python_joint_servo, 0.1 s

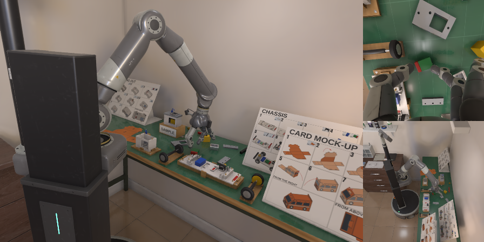R joints 47 29 -3 109 -1 53 -39, 421 -356 60, 8 12 -99, 84 -55 0, 40, tips 0 -35 175, 30 120 161, 0 28 176, -30 120 161. Torso joints 691. Base. Camera -641 -450 539, 93 15 -33, 19 -98 7
arm.servo_j([0.815, 0.503, -0.045, 1.897, -0.025, 0.925, -0.678])
arm.gripper.move(0.040)
arm.move_thumb(0.000, -0.035, 0.175)
arm.move_index(0.030, 0.120, 0.161)
arm.move_middle(0.000, 0.028, 0.176)
arm.move_ring(-0.030, 0.120, 0.161)
torso.move(0.691)
base.move(0.000, 0.000, 0.000)

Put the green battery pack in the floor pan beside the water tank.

arm.servo_j([0.745, 0.473, -0.124, 1.944, 0.049, 0.853, -0.389])
arm.gripper.move(0.047)
arm.move_thumb(0.000, -0.038, 0.175)
arm.move_index(0.030, 0.125, 0.157)
arm.move_middle(0.000, 0.035, 0.178)
arm.move_ring(-0.030, 0.124, 0.157)
